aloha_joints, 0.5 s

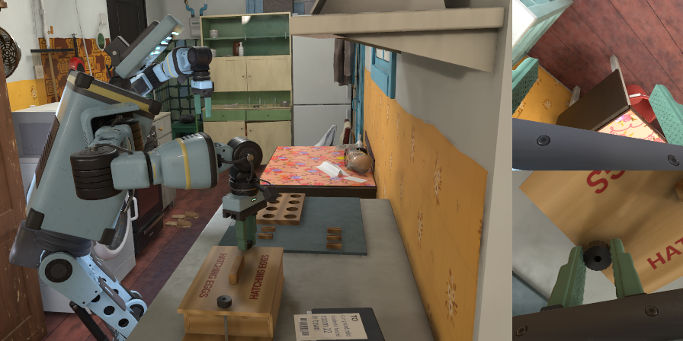R joints 120 114 -92 110 88 -93 -126, 253 -625 98, -1 -1 -100, -85 -52 1, 25. L joints 140 39 -86 107 115 -103 71, 430 168 295, 0 0 -100, 0 100 0, 110. Torso joints 421. Base. Camera -148 -1580 540, 40 88 -25, 91 -42 -3
[2.444, 0.689, -1.498, 1.870, 2.004, -1.795, 1.242, 1.00, 2.089, 1.991, -1.613, 1.911, 1.539, -1.618, -2.202, 0.23, 0.421, 0.000, 0.000, 0.000]

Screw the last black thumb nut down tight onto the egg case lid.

[2.441, 0.689, -1.500, 1.870, 2.002, -1.793, 1.241, 1.00, 2.112, 1.993, -1.631, 1.910, 1.533, -1.624, -1.129, 0.15, 0.422, 0.000, 0.000, 0.000]
